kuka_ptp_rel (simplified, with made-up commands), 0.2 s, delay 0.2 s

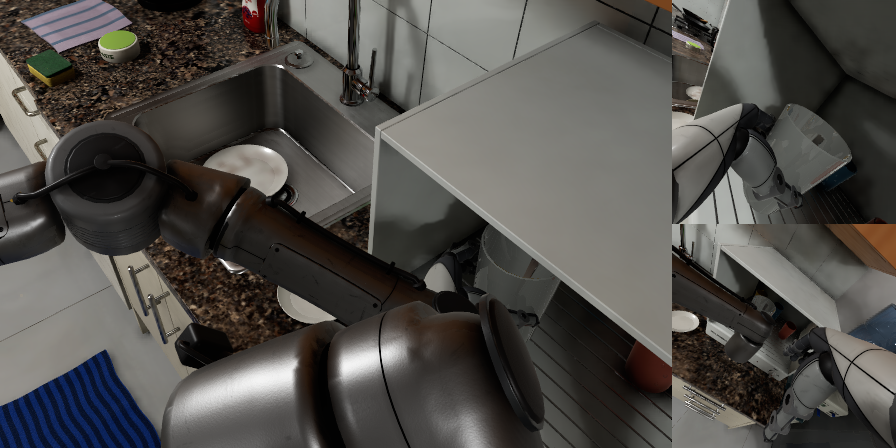R joints 76 65 -34 117 -106 104 -119, 536 -191 381, 0 0 -100, 100 0 0, 104, tips 9 -10 133, 25 112 135, 7 113 135, -11 113 131. L joints 94 11 -96 57 -149 79 1, 848 -49 205, 88 -26 -39, -28 -96 0, 86, tips 10 1 134, 25 -102 136, 7 -101 135, -11 -99 131. Torso joints 822. Camera 372 -318 842, 42 54 -73, 80 -61 0

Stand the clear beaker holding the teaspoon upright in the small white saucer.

R: PTP_REL {A1 0.03, A2 -0.01, A3 0.01, A4 0.05, A5 0.02, A6 0.04, A7 0.05}
L: PTP_REL {A1 0.04, A2 0.08, A3 -0.01, A4 0.18, A5 0.02, A6 0.09, A7 0.06}
L: GRIP(71.5)
